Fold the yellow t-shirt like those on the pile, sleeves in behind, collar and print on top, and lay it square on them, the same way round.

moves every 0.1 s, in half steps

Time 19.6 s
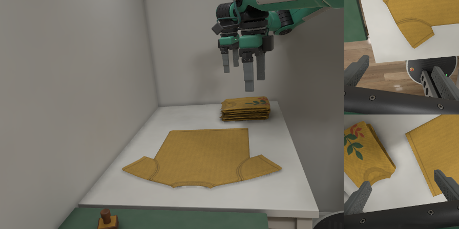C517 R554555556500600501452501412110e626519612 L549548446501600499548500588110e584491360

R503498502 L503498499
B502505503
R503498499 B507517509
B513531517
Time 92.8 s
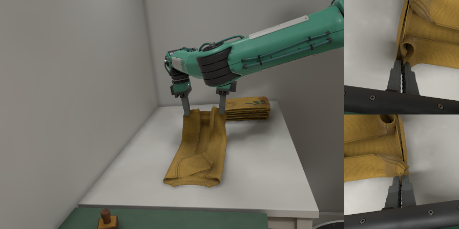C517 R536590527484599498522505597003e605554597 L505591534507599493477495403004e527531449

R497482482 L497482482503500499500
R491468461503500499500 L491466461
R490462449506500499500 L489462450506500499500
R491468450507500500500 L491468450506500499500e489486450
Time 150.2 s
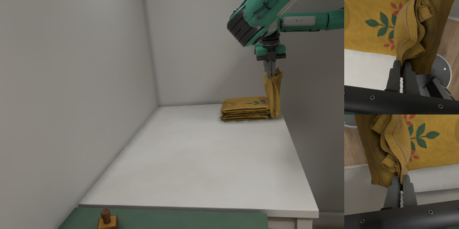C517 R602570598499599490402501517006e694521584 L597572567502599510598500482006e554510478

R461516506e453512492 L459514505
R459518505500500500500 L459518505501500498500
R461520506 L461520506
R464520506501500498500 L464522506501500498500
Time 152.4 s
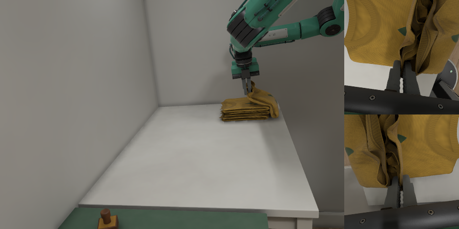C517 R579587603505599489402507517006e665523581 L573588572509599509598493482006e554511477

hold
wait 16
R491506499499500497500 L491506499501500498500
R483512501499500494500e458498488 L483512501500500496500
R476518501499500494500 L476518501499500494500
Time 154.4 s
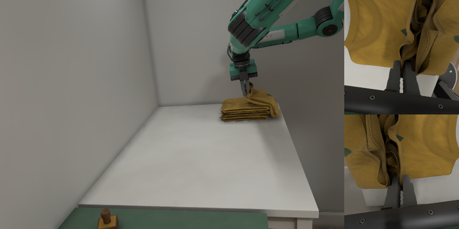C517 R576589604507599488402509517006e661522580 L571590572511599509598491482006e555511477

R474520500500500493500 L473520502500500493500
R475518503500500493500 L475520503500500493500
R480514502499500494500 L480516502499500494500
R490508501 L488508500
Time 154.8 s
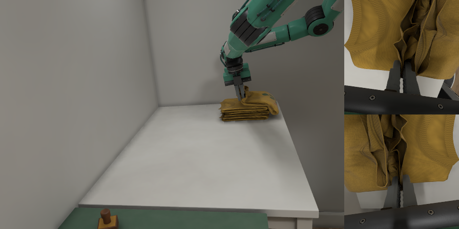C517 R571593605512598487402514517006e652520578 L566594573515599508597486482006e557510480

hold
hold
R500496496
hold
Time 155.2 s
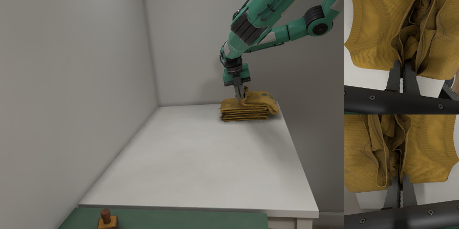C517 R571593605512598487402514517006e651520578 L566595573515599508598486482006e558510480

hold
hold
L501496498
hold
Re494508501 Le493502503
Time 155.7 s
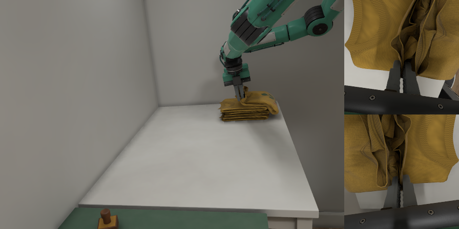C517 R571593605511598487402514517006e651520578 L566594573515599508598486483006e558510480

Re498516503 L500496496e486510500
R501496498e499522506 Le485518498
Re500522507 Le487520499
Re499526509 Le487524499
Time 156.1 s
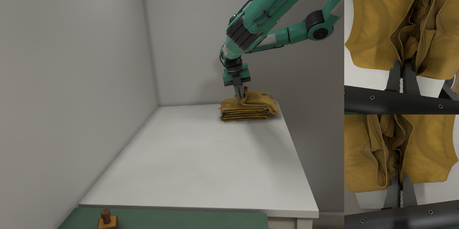C517 R571593605512598487402514517006e652525579 L565594573515599508598487483006e554513479

Re499528509 Le485526498
R500496496e499532509 Le485528498
Re499532509 Le484528499
R499496497e498532511 L501496498e486530500
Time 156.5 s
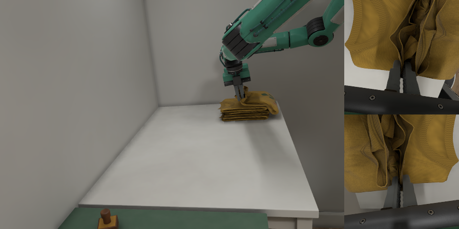C517 R571593605511599487402514517006e654532581 L566594573515599508598487482006e550519478

Re496532510 Le486530500
Re496532510 Le486528500
Re495532508 Le486528500
R499498497e495532508 Le487528501
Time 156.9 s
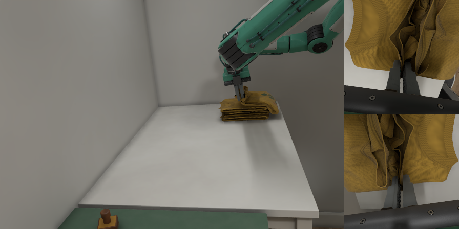C517 R571593605511599487402514517006e655539583 L566594573515599508598487483006e547526477

Re493528507 Le490526501
Re494522506 Le492522502
Re494518506 Le494516501
L500500496
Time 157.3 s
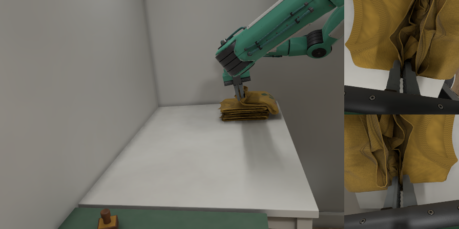C517 R571593605511599487402514517006e655545585 L565594573515599508598487483006e544530477

Re493510500 Le498510503
R501500498
L501500498
hold
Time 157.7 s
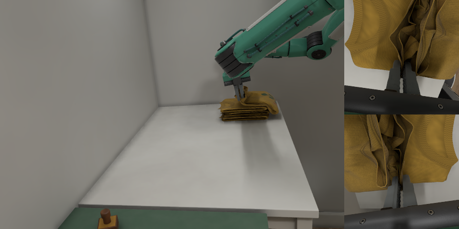C517 R571593605512598487402514517006e655546585 L565594573515599508598487483006e544532477

hold
R500498496
hold
hold
R496502500500500496500 L497500498499500494500
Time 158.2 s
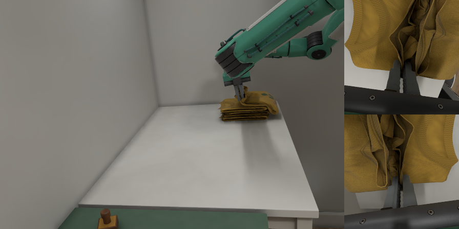C517 R571593605512598487402514517006e655546585 L566594573515599508598487483006e544532477

R491504499499500490500e466480505 L491504499499500490500
R484506499497500486500e454470506 L486506500500500486500
R483506501498500485500e446466504 L481508500498500485500
R481508500497500482500e438466497 L481508500496500483500
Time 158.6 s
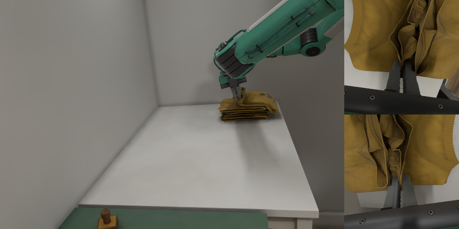C517 R568595605521597485404523517006e647542586 L563596574524597506596477483006e545532477

R483508501497500482500e434464492 L480508502497500482500
R481508500496500483500e432464488 L480508502497500482500
R483504501498500485500e432462484 L483506501498500485500
R486504500500500486500e434466480 L487506499499500487500
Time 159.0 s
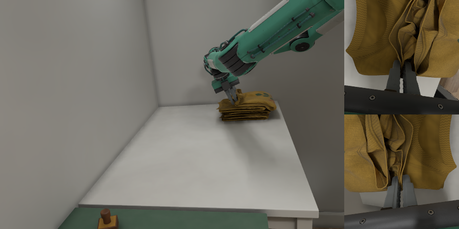C517 R564597606533593483408536516006e634535584 L559598575537593504592464483006e547531481

R488502500500500488500 L487504499499498490500
L492502497499500494500
hold
L502498497500500500500
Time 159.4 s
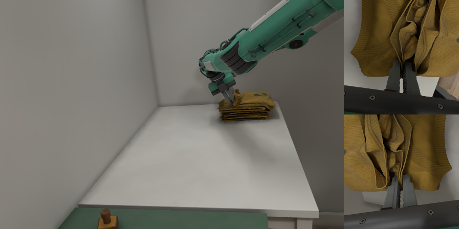C517 R563597606538591483410541516006e628531582 L557599575541591503590460484006e549531482

hold
L499500497
hold
hold
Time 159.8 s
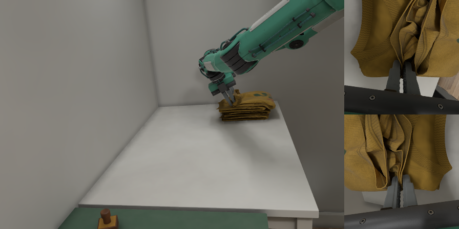C517 R563597606538591483410540516006e628531582 L557599575542591503590459484007e549531482

hold
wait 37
Re489500495 L500496496e501502503
R501496498e493508500 Le496510502
Re497516505 Le492518502
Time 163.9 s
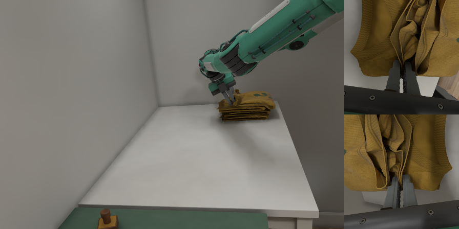C517 R563597606538591483410540516006e629533582 L557599575541591503590460484006e548532482

R501496498500500500500e497522508 L501496498e490522501
Re497526508 Le490524501
Re497526508 Le490524501
Re497526508 L499498497e490524501
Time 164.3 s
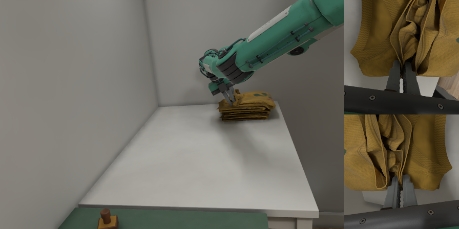C517 R563597606538591483410541516006e630539584 L557599575541591503590460484006e545537481

R499498497e495522504 Le492522502
Re493518503 Le495518504
R500500496 L501498498
R502500497
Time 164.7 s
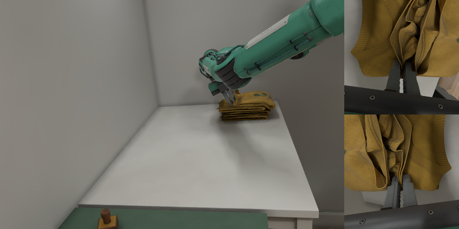C517 R563597606538591483410541516006e631543586 L557599575541591503590460484006e543541480

hold
hold
hold
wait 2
R497498498 L497500498
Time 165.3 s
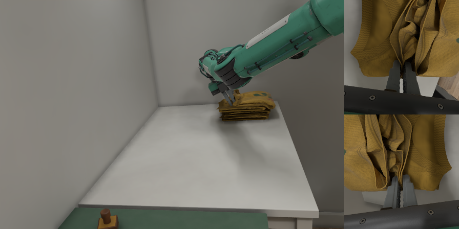C517 R563597606538591483410541516006e631543586 L557599575541591503590460484006e543541480

R494500499 L492500497501500498500
R488500500499500497500e473480495 L488500500
R486500500e467474493 L484502499499500497500
R483500501e464476489 L484502499
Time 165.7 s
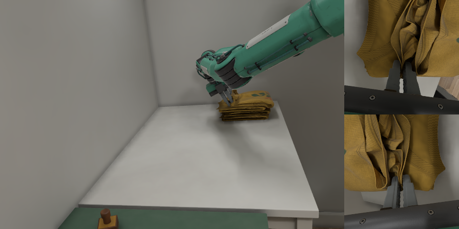C517 R560598607539590482411542516006e627540585 L555599575543590503589458484007e544541481

R484502499500500500500 L484500499
R485502498 L486502500501500498500
R484502499501500498500 L484502499
R488502500 L487502499
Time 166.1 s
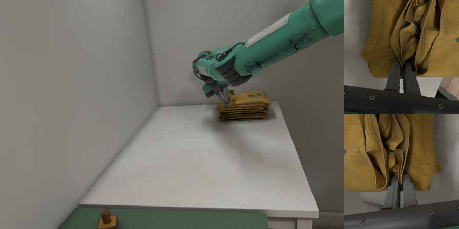C517 R556598608541590482411543516006e621536582 L551600576544590503589457484007e544540483

R491502499 L489502498498500499500
R497502498500500500500 L494502499
hold
hold
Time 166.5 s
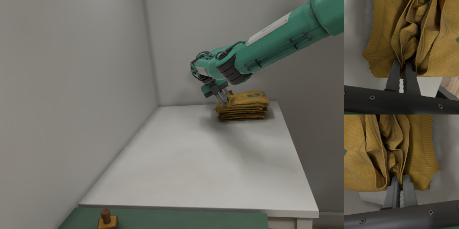C517 R556598608541589482412544516007e618535580 L550600576545589502588456484007e545539484

hold
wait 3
R505494496500500504500 L506492499501500506500
R510488495501500510500 L509486496502500508500
R517484496503500511500 L515482495503500511500
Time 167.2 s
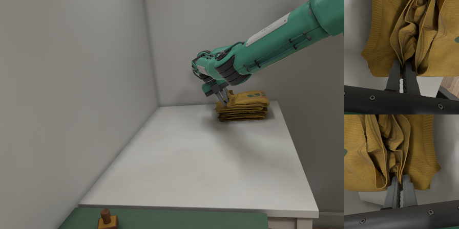C517 R556597607539591483410541516006e622537583 L551599576543590503590458484006e544539483

R519482496501500510500 L516482493503500511500
R517482496501500510500 L518484494502500508500
R516486493501500510500 L518488494502500508500
R516488493501500510500e534504521 L518490494502500508500
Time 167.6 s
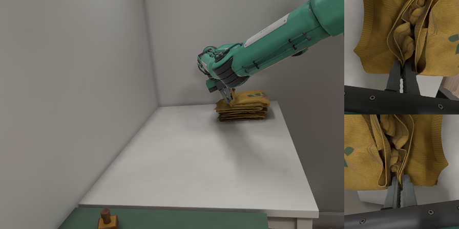C517 R559595607532593484408534516006e632541588 L554596576536593504592465484006e542540480

R519490493502500508500e535498524 L518490494502500508500
R520490494502500508500e535498524 L519490493502500508500
R520492494502500508500e532502517 L519492493502500508500
Re518500509 L513494494501500506500
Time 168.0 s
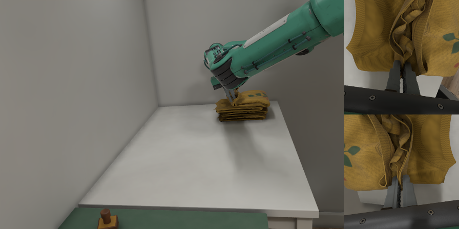C517 R563593606526595485406528517006e641541594 L558595575530595505594471483006e540540478

hold
hold
hold
hold
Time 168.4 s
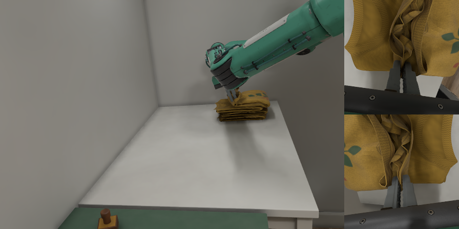C517 R563593606525596485405528517006e642541594 L558594575529596506595472483006e540540478

R502496497 L501496498
R502486497e494486499 L501486498e500484504
R502470497e494470499 L499470497e501468503
R501454498e494458499 L500454496e501456503
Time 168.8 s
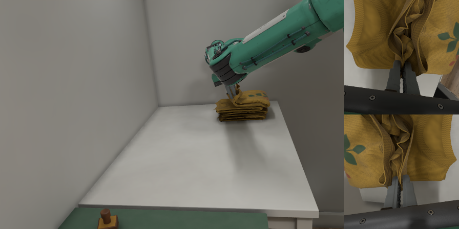C517 R564590606526596485405528517006e642538594 L558592575529595505595472483006e540537478

R500446496e494454499 L500446496e501454503
R500450496e494456499 L499450497e502456504
R499456497e492456497 L499456497e504458505
R501462498e493460496 L501462498e505460503
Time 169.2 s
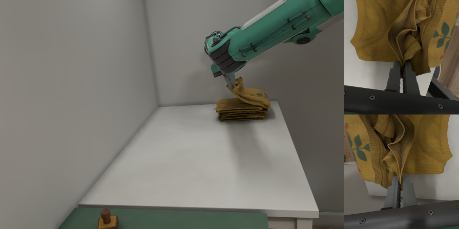C517 R564579606525596485405528517006e642529595 L558581575529595506595472483006e539528478

R501468498e493462493 L501470498e507462504
Re493476493 Le507476504
R500496496 L500496496
hold
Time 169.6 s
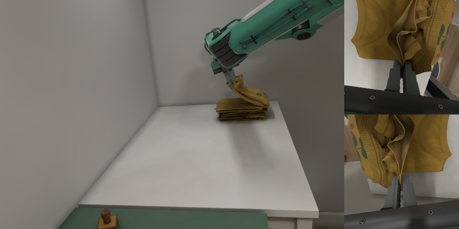C517 R564577606525596485405528517006e642525594 L558578575529596505595472483006e540524478

hold
hold
hold
hold
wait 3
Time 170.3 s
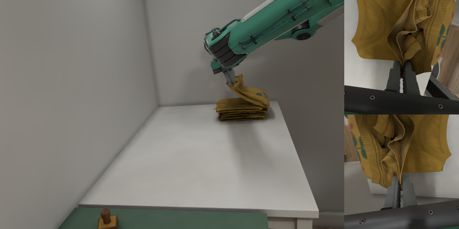C517 R564577606525596485405528517006e642525594 L558578575529595505595472483006e540524478

R508496495501500503500 L508498495501500503500
R513494494500500504500e517496511 L513496494501500506500
R520494494500500504500e525494516 L519496493501500506500
R521494492500502507500e527494517 L521496492501500506500
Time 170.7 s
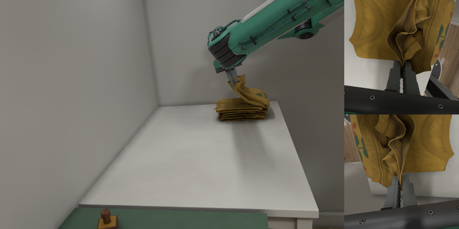C517 R566576606523596485405525517006e646524596 L561578574526596506595475483006e540524478

R520498491 L520498491501500506500
R517498492500500504500 L516498493
R509498494 L509498494
R502496497
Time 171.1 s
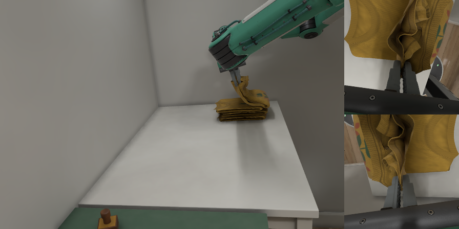C517 R569576605520597485404522517006e651525598 L564578573524597507596477483006e540525477

hold
hold
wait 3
R502496497 L503496499
hold
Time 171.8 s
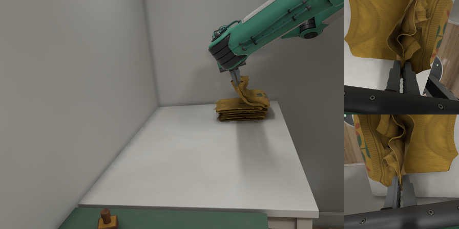C517 R569576605520597485404522517006e651525599 L564578574524597507596477483006e540525477

L502498497501500503500
L500498496
hold
hold
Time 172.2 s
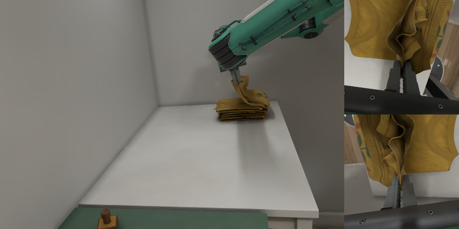C517 R569576605520597485404522517006e651525599 L564578574523597507596478483006e540525477

R500490496e494492499 L499490497e502492504
R500474496e494476499 L499474497e502476504
R501458498e494460499 L502458497e502462504
R501452498e494454499 L502452497e502456504
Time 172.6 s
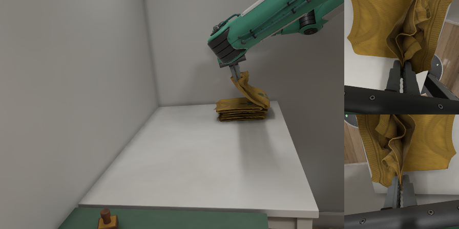C517 R569570605520597485404522517006e651520599 L564572574523597507596478483006e540520477

R502458497e492458497 L502458497e504458505
R499470497e493470496 L499470497e504468505
Le505486503
hold
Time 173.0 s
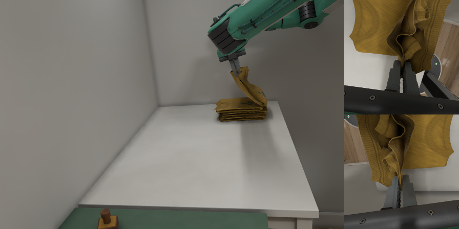C517 R569566605520597485404522517006e651514599 L564567574523597507596478483006e540514477

hold
R502496497
hold
hold
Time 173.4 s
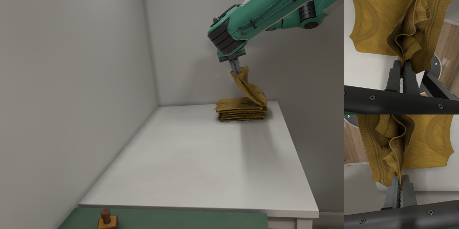C517 R569566605520597485404522517006e651514599 L564567574523597507596478483006e540514477

hold
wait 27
R495498497 L494500499501500498500
R489500498503502499500 L487502499499500497500
R486502500 L484504499
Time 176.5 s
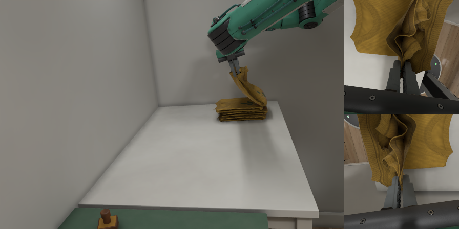C517 R568566605520597486404522518006e650514598 L562568574524597506596477483006e540514477

R486506500 L487504499
R487512501 L487512499
R488518500501500503500 L487518499501500503500
R488524500 L488524500
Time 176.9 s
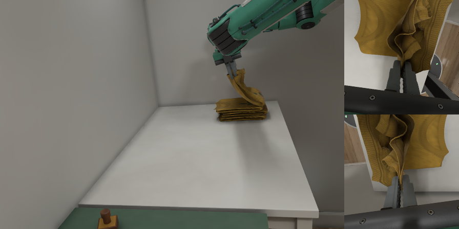C517 R565569606520597486404522518006e647514597 L559570574524597506596478483006e540514477

R488530500501500503500 L486528500501500503500
R486530500501500503500 L483530501502500504500
R483528501502500504500 L483528501
R481526500 L483526501501500503500
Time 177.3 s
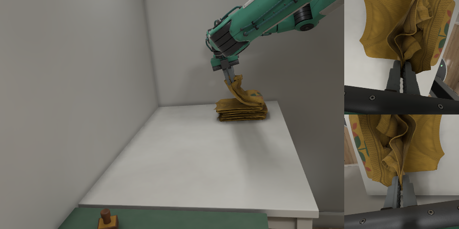C517 R562575606518597486404520518006e644515595 L556577575522597507596480483006e542516478

R484524499501500503500 L484526499501500503500
R486522500501500503500 L484524499
R487520499 L487520499501500503500
R488518500501500503500 L488518500
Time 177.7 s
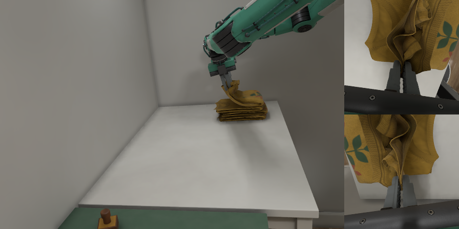C517 R559581607516598486403519518006e640516592 L553582576520598507597481482006e544517479

R488516500 L489516498
R491516499 L491516499502500501500
R492512497502500501500 L492512497
R497506498 L497506498501500503500
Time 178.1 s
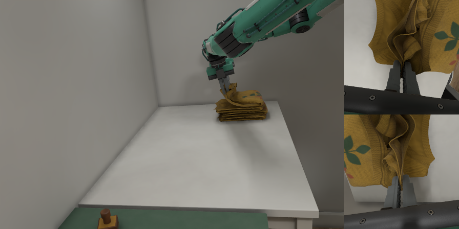C517 R556584607515598487403518518006e638517590 L550586576520598507597482482006e545517480

L499500497
hold
hold
hold
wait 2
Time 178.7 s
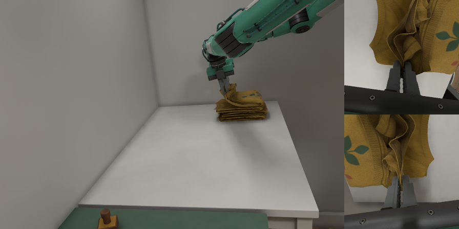C517 R556585607515598487403517518006e638517590 L550586576519598507597483482006e545517480

hold
R502500497 L499500497
R502512497e493518493 L499512497e500508507
R502528497e492536495 L502528497e500526507
R500542496e492544495 L502542497e501542506
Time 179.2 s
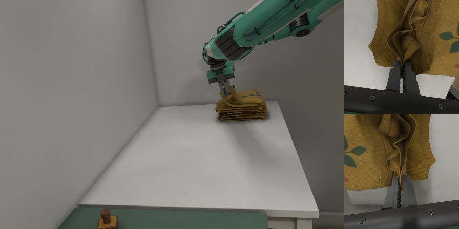C517 R556589607515598487403517518006e638521590 L550591576519598507597483482006e545520480

R498540499e492542497 L499540497e504544505
R501532498e492534497 L499532497e504536505
R502514497e493518496 L502516497
L502502497
